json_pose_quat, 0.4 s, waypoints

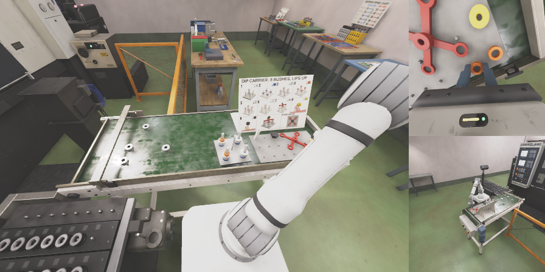R 348 -460 25, -1 0 -100, -40 -92 0, 27. Base. Head -6 48. Camera 2 142 597, 66 -7 -74, -10 -100 0
{"arm": {"position": [0.348, -0.460, 0.025], "rotation": [0.001, -0.979, 0.205, 0.004], "gripper": 0.027}, "base": [0.000, 0.000, 0.000], "head": [-0.099, 0.839]}

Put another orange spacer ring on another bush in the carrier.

{"arm": {"position": [0.348, -0.460, 0.075], "rotation": [0.001, -0.979, 0.205, 0.003], "gripper": 0.000}}
